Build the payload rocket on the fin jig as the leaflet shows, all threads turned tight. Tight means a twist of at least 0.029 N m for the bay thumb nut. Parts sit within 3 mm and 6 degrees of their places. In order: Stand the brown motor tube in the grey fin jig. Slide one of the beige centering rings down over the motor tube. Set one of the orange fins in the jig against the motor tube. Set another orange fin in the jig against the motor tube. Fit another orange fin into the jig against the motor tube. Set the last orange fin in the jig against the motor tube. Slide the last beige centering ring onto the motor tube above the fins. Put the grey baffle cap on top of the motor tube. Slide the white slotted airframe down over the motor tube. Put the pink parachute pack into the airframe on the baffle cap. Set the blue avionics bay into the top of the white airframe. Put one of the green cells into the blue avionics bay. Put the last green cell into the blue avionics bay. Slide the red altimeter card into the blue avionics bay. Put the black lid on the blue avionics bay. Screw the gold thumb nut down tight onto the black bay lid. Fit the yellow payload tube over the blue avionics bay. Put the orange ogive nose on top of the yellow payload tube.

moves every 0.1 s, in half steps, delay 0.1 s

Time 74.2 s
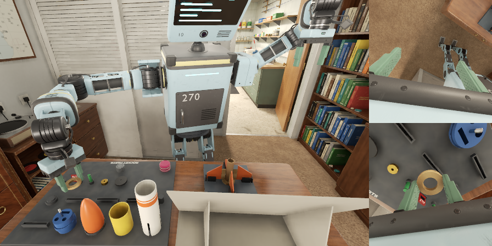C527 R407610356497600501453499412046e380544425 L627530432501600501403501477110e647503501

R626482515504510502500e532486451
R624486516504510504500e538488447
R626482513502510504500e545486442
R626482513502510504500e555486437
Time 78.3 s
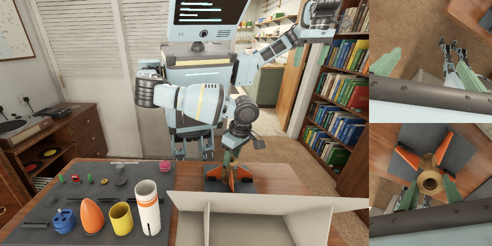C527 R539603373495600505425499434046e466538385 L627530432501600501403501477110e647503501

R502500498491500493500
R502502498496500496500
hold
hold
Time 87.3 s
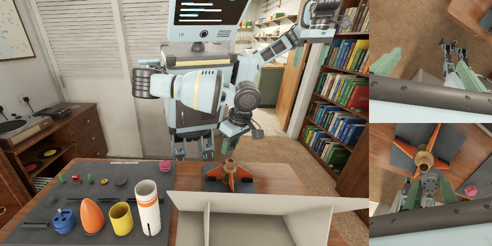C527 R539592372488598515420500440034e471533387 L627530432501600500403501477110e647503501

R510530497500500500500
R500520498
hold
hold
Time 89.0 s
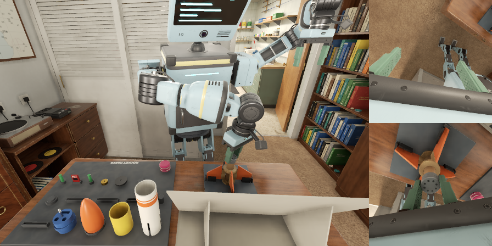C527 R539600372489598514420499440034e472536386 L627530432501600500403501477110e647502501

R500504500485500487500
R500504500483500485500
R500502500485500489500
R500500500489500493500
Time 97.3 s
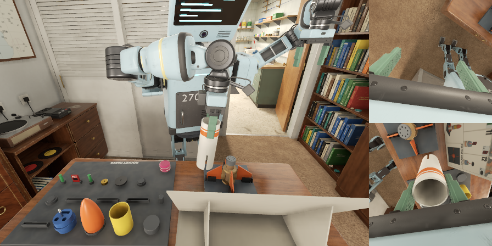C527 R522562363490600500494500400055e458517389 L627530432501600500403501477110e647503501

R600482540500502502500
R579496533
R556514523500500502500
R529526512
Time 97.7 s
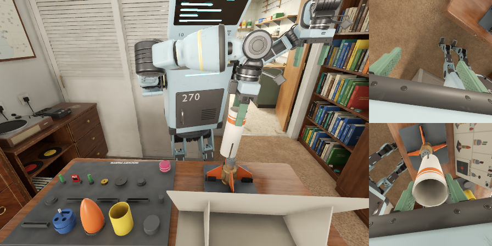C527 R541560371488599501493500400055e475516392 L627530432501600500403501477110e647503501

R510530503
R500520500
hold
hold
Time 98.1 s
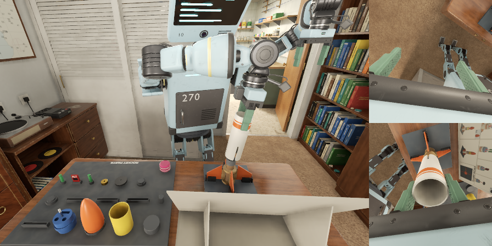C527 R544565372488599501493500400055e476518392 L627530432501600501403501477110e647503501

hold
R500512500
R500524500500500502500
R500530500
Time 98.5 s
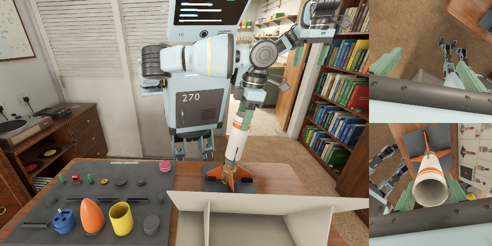C527 R544567372488599501493500400055e476519391 L627530432501600500403501477110e647503501

R500530502
R500528502
R500528500
R500528500
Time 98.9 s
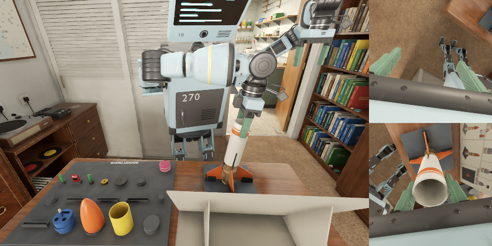C527 R544572372487599501493500400055e476522390 L627530432501600500403501477110e647503501

R500528500
R500520500
R500512500
R498506500
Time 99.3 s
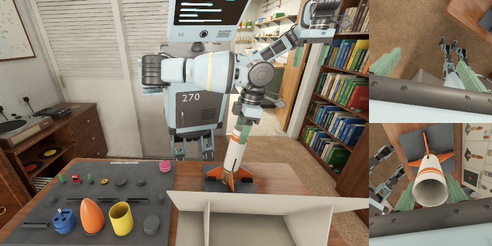C527 R544578372487599501493500400055e476525389 L627530432501600500403501477110e647503501

hold
R496500500
R494500501e494492502
R496502500
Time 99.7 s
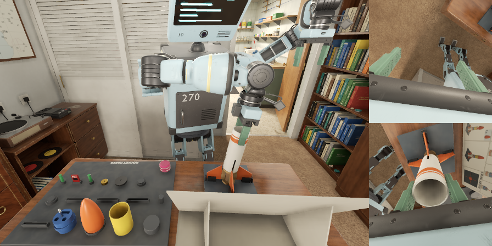C527 R543579372487599501493500400055e475525389 L627530432501600500403501477110e647503501

R498504500
R496508500500500498500
R494504501499500494500
R490502501499500490500
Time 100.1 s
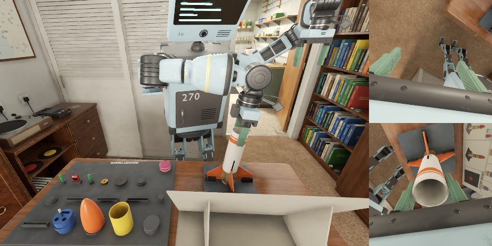C527 R542580372489599500493500400055e473524389 L627530432501600501403501477110e647502501

R488504501499500488500
R488502501499500486500
R488504501499500488500
R494506501
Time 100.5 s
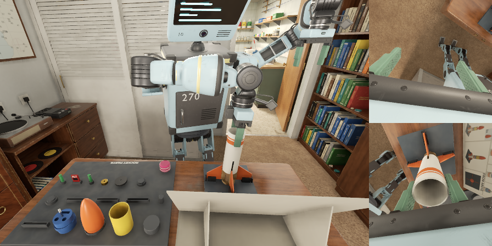C527 R540580372498600500493499400055e465525387 L627530432501600500403501477110e647502501

R498508500
R500506500
hold
hold
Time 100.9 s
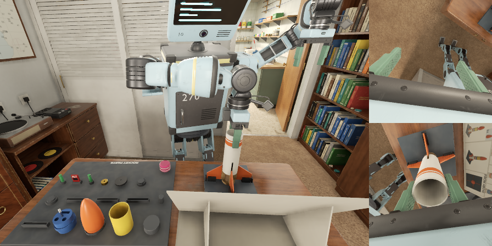C527 R539582372499600500493499400055e464526387 L627530432501600500403501477110e647502501

R500512500
R500524502
R500530502
R500526500
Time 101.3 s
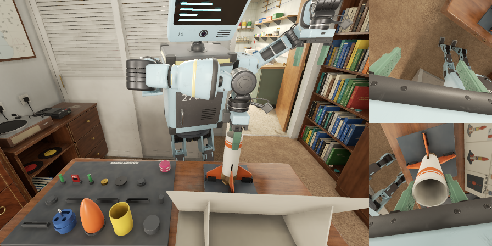C527 R539585373499600500493500400055e464528386 L627530432501600500403501477110e647502501

R498524500
R498520500
R500516500
R502512500
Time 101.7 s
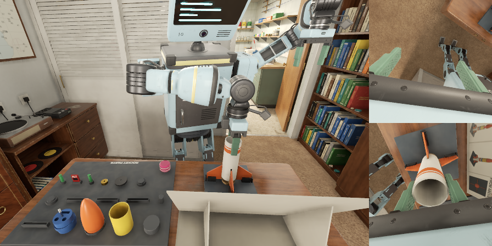C527 R539590373499600500493500400055e464530386 L627530432501600500403501477110e647502501

hold
hold
hold
R500502498
R500504496
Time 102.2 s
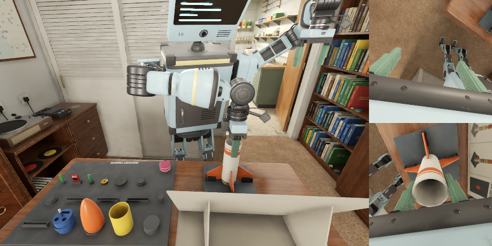C527 R539591373499600500493499400055e464531386 L627530432501600500403501477110e647502501

R500508498
R500510500
R500512500
R500512500
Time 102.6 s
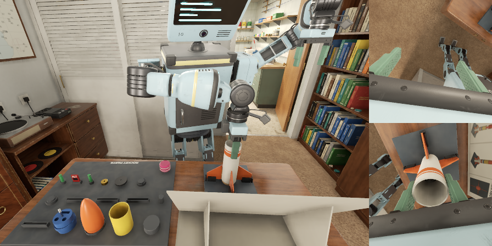C527 R539593372499600500493499400055e464532386 L627530432501600500403501477110e647502501

R500512500
R500510500
hold
hold
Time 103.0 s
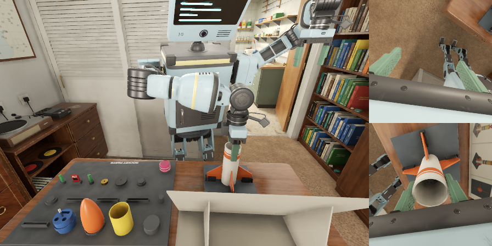C527 R539595372499600500493500400055e464533386 L627530432501600500403501477110e647502501

R500504500500500500515
hold
hold
hold
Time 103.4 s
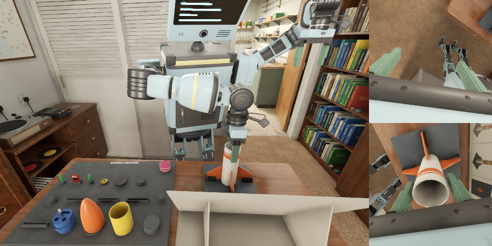C527 R539596372499600500493500400070e464533385 L627530432501600501403501477110e647502501

hold
R500498500
hold
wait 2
R500486500
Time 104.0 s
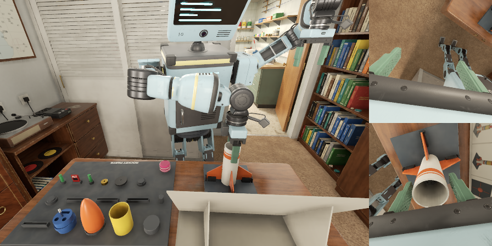C527 R539595372499600500493499400070e464533386 L627530432501600500403501477110e647502501

R500468500
R496446500
R488434503500498500497
R473440508
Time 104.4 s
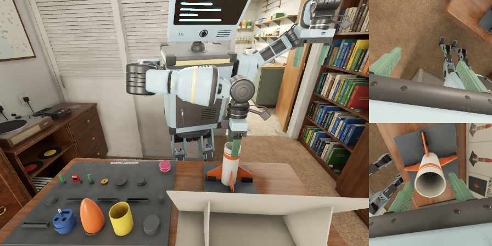C527 R538585372499600499494499400067e463528386 L627530432501600500403501477110e647502501

R451462516
R426490522502498500500
R406514526e404496502
R396532531500498500500
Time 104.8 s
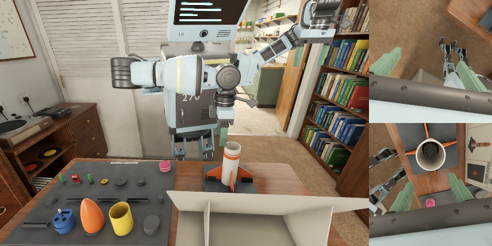C527 R526581376500600500495500400067e453525386 L627530432500600500403501477110e647502501

R394540533500498500500
R396546533
R396546531502498500500
R394546531
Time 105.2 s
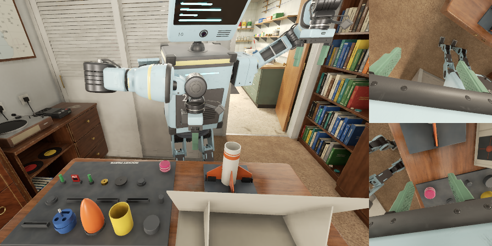C527 R501591384500600499497499400067e424529390 L627530432500600500403501477110e647503501

R396548531
R404556530500498502500
R414566527500496502500e425532542
R436572521e445530535
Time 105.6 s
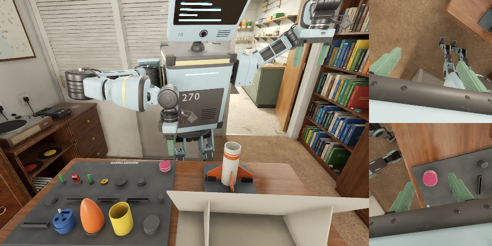C527 R480603390500600500498500400067e405537399 L627530432501600500403501477110e647503501

R459570512
R480556506
R494538502
R500518500
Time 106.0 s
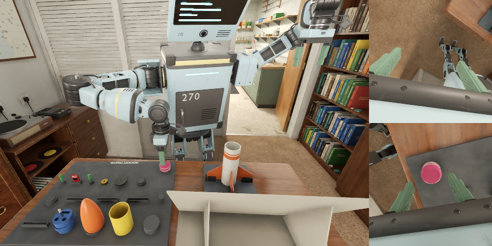C527 R474615392500600500499500400067e400542402 L627530432501600500403501477110e647502501

hold
hold
hold
R502510498
R502522498
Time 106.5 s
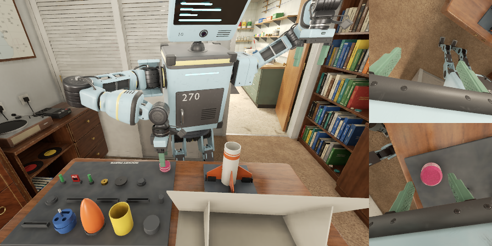C527 R475616392500600500499500400067e401543402 L627530432501600500403501477110e647502501

R502532498500500498500
R500534498
R500528498
R502518500
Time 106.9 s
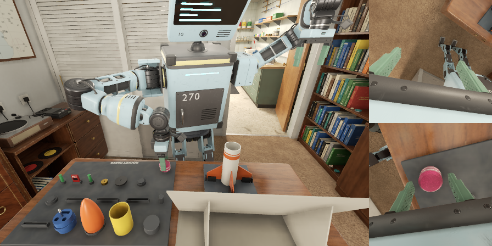C527 R475623391500600500499500400067e401546401 L627530432501600500403501477110e647502501

R500508500498500500500
hold
hold
R500500500500500500474
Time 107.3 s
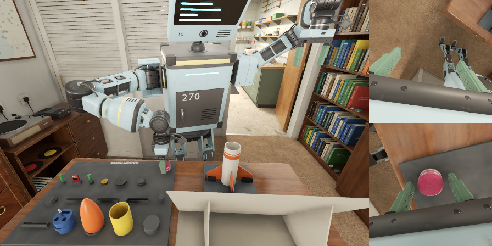C527 R475624391500600499499499400067e401547401 L627530432501600500403501477110e647502501

hold
hold
hold
hold
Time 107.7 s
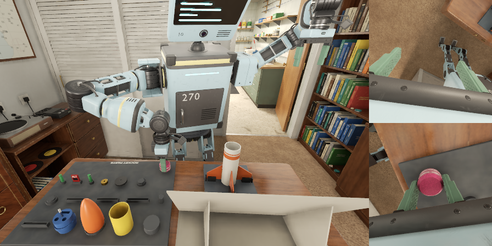C527 R475625391500600499499499400046e401547401 L627530432501600500403501477110e647502501

hold
R500500500500500500495
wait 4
R502484500
R504466498
R514444495e504470496
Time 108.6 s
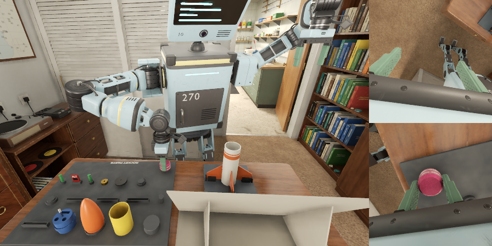C527 R475621391500600499499499400045e401546401 L627530432501600500403501477110e647502501

R527428492e519460486
R547418486e538458475
R567414480502502500500e555456467
R582420477e573458462
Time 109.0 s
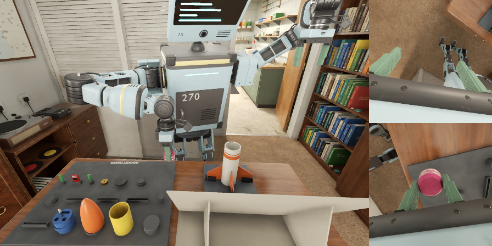C527 R485604388500600499498499400045e409537397 L627530432501600501403501477110e647503501

R590428472500502500500e585460461
R594436472e591464464
R596438472500502500500
R596438470
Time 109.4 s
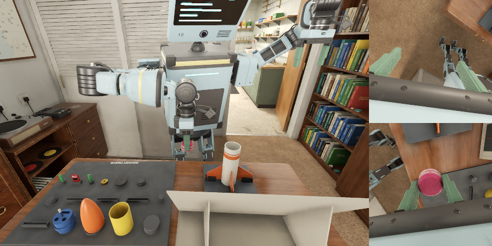C527 R505589382500600500497500400045e428528389 L627530432501600500403501477110e647503501

R596442472500502500500
R598440472500502500500
R594442472500502500500
R588452474
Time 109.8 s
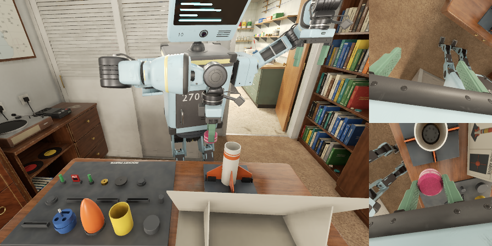C527 R525576376500600500495500400045e449523387 L627530432501600501403501477110e647503501

R578470477
R559496481
R537520487498502500500
R517532493
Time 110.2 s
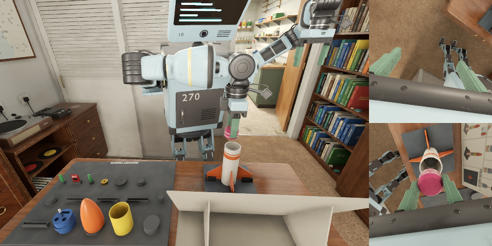C527 R539575373499600500495500400045e463523387 L627530432501600500403501477110e647503501

R506530498
R502520500
hold
hold
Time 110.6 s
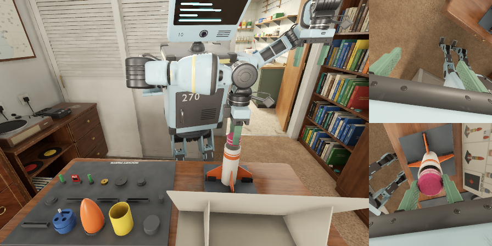C527 R540579372500600500494500400045e464525387 L627530432501600500403501477110e647503501

hold
R498504500
R496510500500500498500e494500499
R498512500e494500499
R500510502e498502500
